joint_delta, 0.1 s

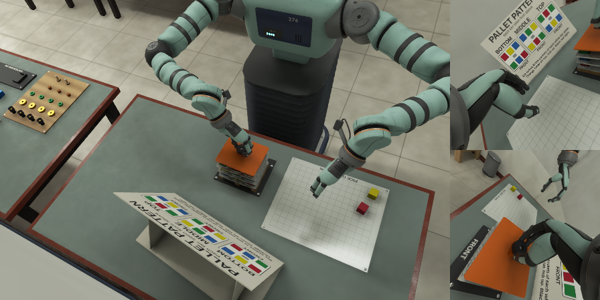R joints 81 39 -59 93 105 -72 11, 513 20 144, 0 -1 -100, 24 97 -1, 23, tips 12 21 104, 20 58 105, 4 57 105. L joints 63 80 -48 102 103 -64 38, 558 280 176, -6 -14 -99, -94 35 1, 38, tips 13 -14 104, 18 -65 106, 4 -65 105. Torso joints 205. Base. Camera 1018 314 1008, -46 -32 -83, -44 89 -11

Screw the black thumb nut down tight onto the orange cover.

R530523445583324508856485t504524491i497485495m500494498 L500499500499500500500501t500500500 B500500500
